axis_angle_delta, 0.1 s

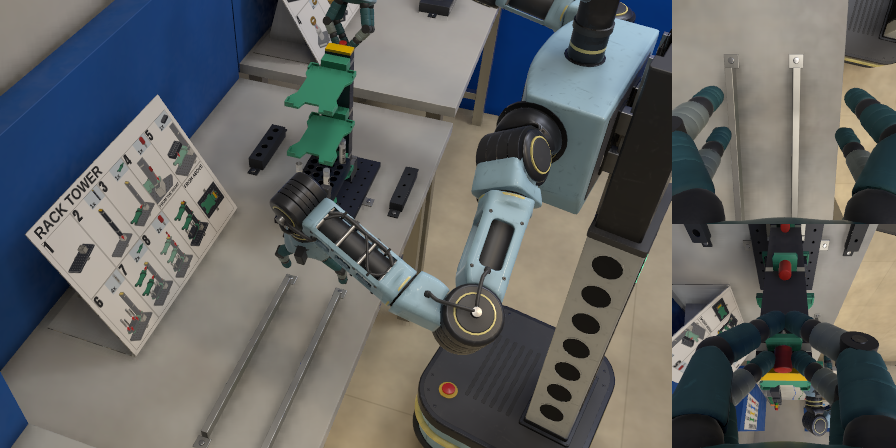R 515 20 326, -8 46 -88, -98 -21 -2, 0, tips 19 -6 131, 19 7 130, -19 13 131, -19 -15 131. L 327 420 150, 7 -33 -94, -98 -20 0, 90, tips 18 53 131, 19 -53 131, -19 -53 131, -19 53 131. Base. Camera -171 1162 1117, 38 -61 -70, -85 -53 0

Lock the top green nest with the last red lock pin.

right position: 0.0 0.0 -0.3; thumb: 0.0 0.2 -0.1; index: 0.0 -0.3 -0.2; middle: 0.0 -0.7 -0.2; ring: 0.0 0.6 -0.2
left position: 0.0 0.0 0.0; gripper: 9.0; thumb: 0.0 0.1 0.0; index: 0.0 0.0 0.0; middle: 0.0 0.0 0.0; ring: 0.0 0.0 0.0
base: 0.0 0.0 0.0
